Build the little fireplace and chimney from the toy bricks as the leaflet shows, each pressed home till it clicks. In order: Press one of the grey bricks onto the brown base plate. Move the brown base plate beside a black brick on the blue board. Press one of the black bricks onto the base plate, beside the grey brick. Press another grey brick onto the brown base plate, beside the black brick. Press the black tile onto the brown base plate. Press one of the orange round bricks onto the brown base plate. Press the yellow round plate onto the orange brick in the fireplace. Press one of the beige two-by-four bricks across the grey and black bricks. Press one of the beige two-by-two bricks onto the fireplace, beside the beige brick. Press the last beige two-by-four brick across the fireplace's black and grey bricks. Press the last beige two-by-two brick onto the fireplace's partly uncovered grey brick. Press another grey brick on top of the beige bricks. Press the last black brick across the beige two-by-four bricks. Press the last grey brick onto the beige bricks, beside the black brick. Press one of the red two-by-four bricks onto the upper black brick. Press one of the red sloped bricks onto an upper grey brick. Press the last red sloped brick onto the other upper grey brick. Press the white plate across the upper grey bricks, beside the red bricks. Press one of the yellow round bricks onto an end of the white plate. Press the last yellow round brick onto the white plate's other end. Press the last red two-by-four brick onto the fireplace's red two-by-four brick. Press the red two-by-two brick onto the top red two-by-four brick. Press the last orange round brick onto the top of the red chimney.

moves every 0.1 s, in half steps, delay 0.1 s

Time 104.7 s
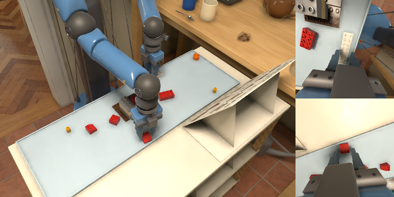C548 R503690383500600501412500452041e448618439 L509690463500600500437500578035e500630543

hold
hold
hold
R502512499500502500500 L499510498
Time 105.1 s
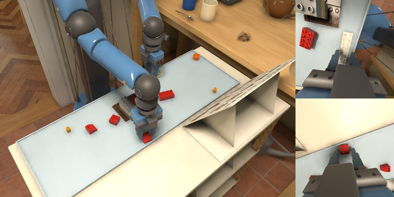C548 R503690383500600500412500452041e448618439 L508690463500600500437500578035e500630543

R503522501500504500500 L500522500500502500500
R501524502 L500526500
R500522500 L500524500
R500516500 L500514500
